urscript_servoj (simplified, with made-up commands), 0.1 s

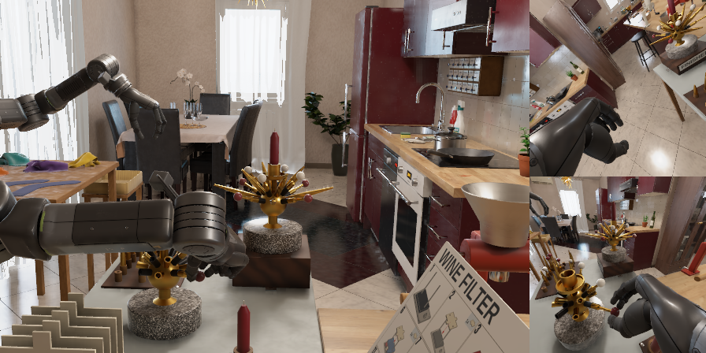R joints 65 49 -40 39 112 -92 -39, 529 -403 1047, -26 55 -80, 82 56 11, 17, tips 14 30 125, 24 62 126, 6 61 125, -10 42 59, -22 41 54. L joints 76 68 -50 107 74 -79 25, 490 333 1183, 9 -2 -100, -98 18 -9, 26, tips 15 -26 125, 21 -67 125, 4 -67 125, -12 -67 122, -28 -70 109. Torso joints 371. Base. Camera 397 -1275 1391, 26 94 -20, 96 -26 2
right: servoj([1.1258, 0.8587, -0.6983, 0.6804, 1.9544, -1.5974, -0.6846])
right: rq_move(211)
right: set_thumb([0.014, 0.030, 0.125])
right: set_index([0.024, 0.062, 0.126])
right: set_middle([0.006, 0.061, 0.125])
right: set_ring([-0.010, 0.042, 0.059])
right: set_little([-0.022, 0.041, 0.054])
left: servoj([1.3262, 1.1840, -0.8761, 1.8747, 1.2907, -1.3756, 0.4443])
left: rq_move(187)
left: set_thumb([0.015, -0.026, 0.125])
left: set_index([0.021, -0.067, 0.125])
left: set_middle([0.004, -0.067, 0.125])
left: set_ring([-0.012, -0.067, 0.122])
left: set_little([-0.028, -0.070, 0.109])
set_torso([0.371])
set_base([0.000, 0.000, 0.0000])

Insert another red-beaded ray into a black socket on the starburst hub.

right: servoj([1.1918, 0.8359, -0.7103, 0.5955, 1.9294, -1.6393, -0.7073])
right: rq_move(182)
right: set_thumb([0.014, 0.026, 0.125])
right: set_index([0.024, 0.068, 0.126])
right: set_middle([0.006, 0.067, 0.125])
right: set_ring([-0.010, 0.040, 0.062])
right: set_little([-0.022, 0.041, 0.056])
left: set_thumb([0.015, -0.027, 0.125])
left: set_middle([0.003, -0.067, 0.125])
set_base([0.000, 0.000, -0.0002])
